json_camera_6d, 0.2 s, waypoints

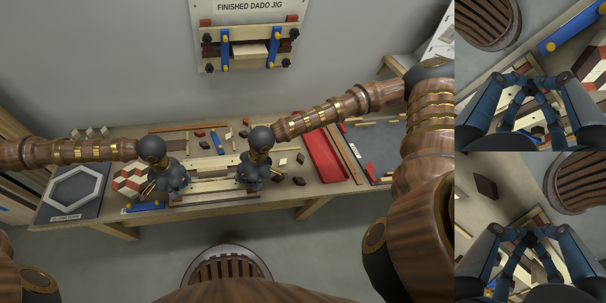R 101 118 801, 0 55 84, -96 23 -15, 29, tips 0 -25 178, 24 1 178, -1 24 178, -25 0 177. L -217 148 779, 0 55 83, -96 25 -16, 29, tips 0 24 178, 24 1 178, 1 -24 178, -24 0 178. Base. Camera 785, 0 -55 -83
{"right": {"position": [0.101, 0.118, 0.801], "rotation": [0.272, 0.805, -0.527, -0.962, 0.226, -0.151], "gripper": 0.029, "thumb": [0.000, -0.025, 0.178], "index": [0.024, 0.001, 0.178], "middle": [-0.001, 0.024, 0.178], "ring": [-0.025, 0.000, 0.177]}, "left": {"position": [-0.217, 0.148, 0.779], "rotation": [0.295, 0.796, -0.529, -0.955, 0.245, -0.164], "gripper": 0.029, "thumb": [0.000, 0.024, 0.178], "index": [0.024, 0.001, 0.178], "middle": [0.001, -0.024, 0.178], "ring": [-0.024, 0.000, 0.178]}, "base": [0.000, 0.000, 0.000]}

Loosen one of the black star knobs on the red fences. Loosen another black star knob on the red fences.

{"right": {"position": [0.101, 0.117, 0.800], "rotation": [0.667, 0.624, -0.408, -0.745, 0.554, -0.370], "gripper": 0.015, "thumb": [0.000, -0.016, 0.174], "index": [0.012, -0.002, 0.172], "middle": [0.001, 0.013, 0.172], "ring": [-0.014, 0.001, 0.172]}, "left": {"position": [-0.217, 0.148, 0.779], "rotation": [0.684, 0.606, -0.405, -0.729, 0.569, -0.380], "gripper": 0.014, "thumb": [0.000, 0.017, 0.174], "index": [0.011, -0.002, 0.172], "middle": [-0.001, -0.013, 0.172], "ring": [-0.011, 0.002, 0.171]}, "base": [0.000, 0.000, 0.000]}
